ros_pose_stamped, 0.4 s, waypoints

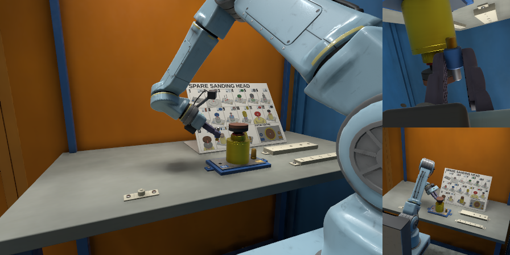R 511 0 99, -24 -78 -58, 95 -30 1, 16. Camera -29 265 229, 93 -31 -18, -32 -95 -1
pose: {position: {x: 0.5111, y: 0.0001, z: 0.0990}, orientation: {x: 0.720, y: 0.523, z: -0.365, w: 0.275}}
gripper: {position: 0.0162}

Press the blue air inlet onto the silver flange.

pose: {position: {x: 0.4650, y: 0.0137, z: 0.0551}, orientation: {x: 0.697, y: 0.511, z: -0.402, w: 0.301}}
gripper: {position: 0.0000}
